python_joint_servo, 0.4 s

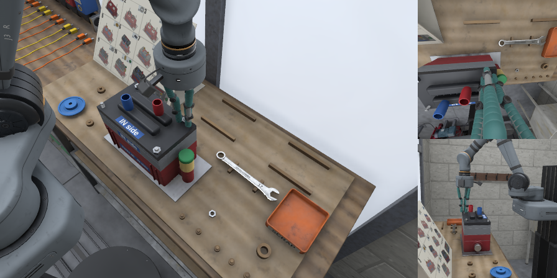R joints -39 66 17 118 -14 51 -80, 458 -44 1043, 1 0 -100, 63 -78 1, 16. Torso joints 839. Base. Camera 155 -365 1560, 46 37 -81, 65 -76 2
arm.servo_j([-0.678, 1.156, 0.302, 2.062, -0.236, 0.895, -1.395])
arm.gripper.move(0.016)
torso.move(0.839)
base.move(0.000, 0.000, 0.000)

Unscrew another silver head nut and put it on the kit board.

arm.servo_j([-0.590, 1.047, 0.263, 2.108, -0.235, 0.889, -2.063])
arm.gripper.move(0.012)
